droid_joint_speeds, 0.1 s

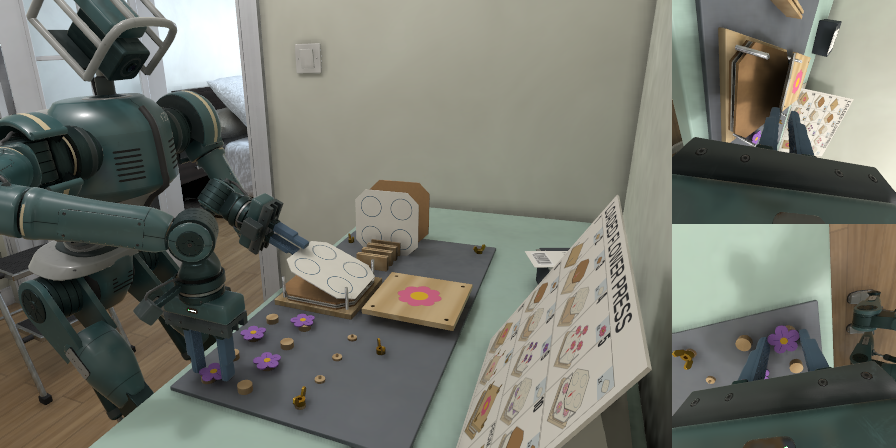R joints 98 53 -110 87 -84 76 -58, 510 -322 790, 0 1 -100, -100 0 0, 42. L joints 31 3 -57 115 -26 -91 -39, 491 -12 858, 91 -1 -42, 42 0 91, 14. Torso joints 270. Base. Camera 959 -818 1232, -41 85 -33, 91 42 -4

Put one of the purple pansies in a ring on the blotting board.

[0.23, -0.13, 0.15, 0.03, 0.14, 0.33, 0.14, 0.65, -0.16, 0.10, -0.11, -0.01, -0.12, 0.12, 0.15, 0.87, 0.000, 0.000, 0.000, 0.00]
